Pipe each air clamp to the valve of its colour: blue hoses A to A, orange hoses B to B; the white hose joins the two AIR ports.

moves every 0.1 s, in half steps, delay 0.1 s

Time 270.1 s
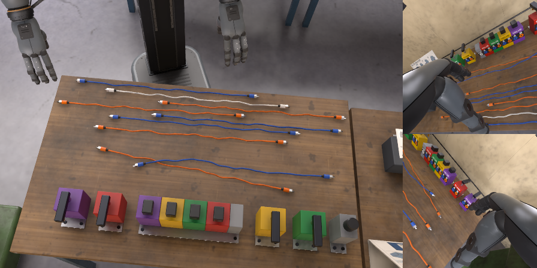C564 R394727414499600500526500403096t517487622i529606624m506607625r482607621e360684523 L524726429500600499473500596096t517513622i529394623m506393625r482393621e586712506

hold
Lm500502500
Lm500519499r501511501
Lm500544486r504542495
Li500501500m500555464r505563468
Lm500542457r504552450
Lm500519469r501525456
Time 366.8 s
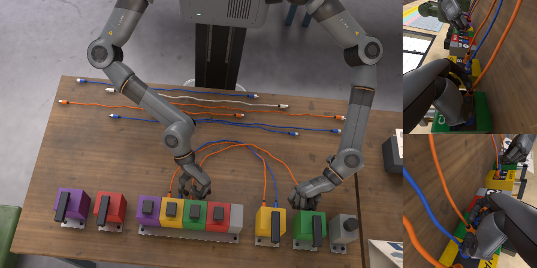C564 R499797333471569433595517475009t516528607i526564609m506544574r487540566e431745433 L588797323488573433597522506000t514466607i525444610m506455564r486457556e634739435

R501502498
hold
hold
R502502497t500504501i499495500
R502504497
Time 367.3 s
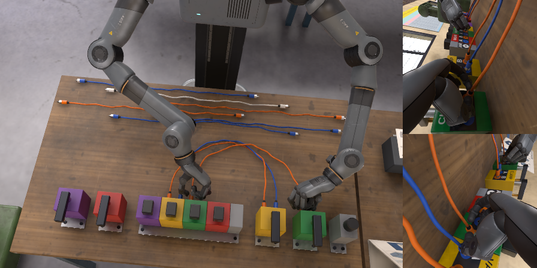C564 R499798333471569433595517475009t517528607i526564609m506543575r487540566e431745433 L588797323488573433597522506000t514466607i525444610m506455564r486457556e634739435

R502504497t500504500i500495500
Rt500498500i499495500
Ri499495500
Ri499495500
Rt500500499i500499499
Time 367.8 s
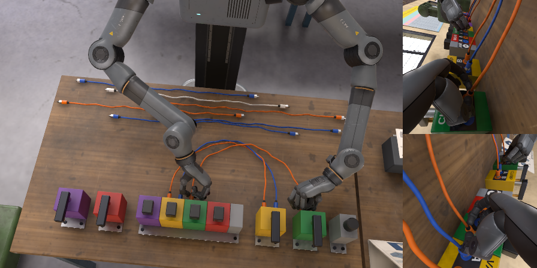C564 R500798332471569433595517475004t517529608i525556609m506543575r487540566e432746433 L588797323488573433597522506000t514466607i525444610m506455564r486457556e634739435

Rt501507497i500495496m500500499r500500499
Rt502514495i499490493m500500497r500500497
Rt502517493i499486491
R498498496m500500497r500500497
R498496493t503517493i499484490m500500497r500500497
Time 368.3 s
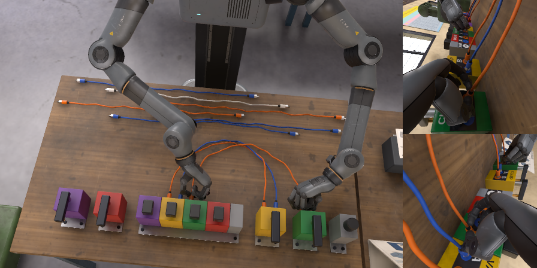C564 R500798332471569433595517475002t517531607i525555609m506544572r487540564e432746433 L588797323488573433597522506000t514466607i525444610m506455564r486457556e634739435

R499496492m500500497
Rm500500497r500500497
Ri499484489m500500497r500500497
hold
Rm500500497r500501498
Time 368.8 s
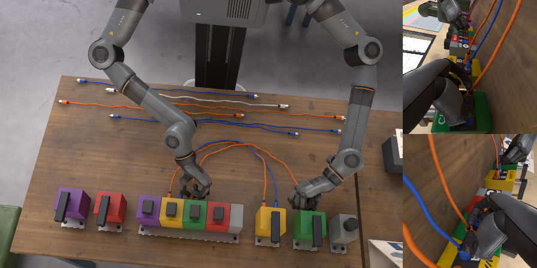C564 R500797332471569434595517475001t516531607i525555609m506544567r487540559e432745433 L588797323488573433597522506000t514466607i525444610m506455564r486457556e634739435

hold
hold
Rm500501498r500501499
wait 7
R499498494t505520490i499481486r500501500
R498498493500498500500t507529482i498474476m500500501
